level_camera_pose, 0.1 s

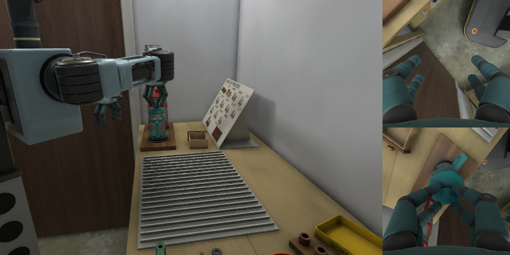R -162 243 1084, 0 100 0, -75 0 -66, 16, tips 18 -16 131, 19 16 131, -19 16 131, -19 -16 131. L -384 321 1081, 0 100 0, -43 0 -90, 80, tips 19 48 131, 19 -48 131, -19 -48 131, -19 48 131. Base. Camera 1201, 0 32 95, 100 1 0
R459561521500600500425500434016t500500500i500500500m500500500r500500500 L404580520500600500457500410080t500500500i500500500m500500500r500500500 B500500500

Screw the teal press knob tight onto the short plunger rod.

R459561521500600500476500403017t501500501
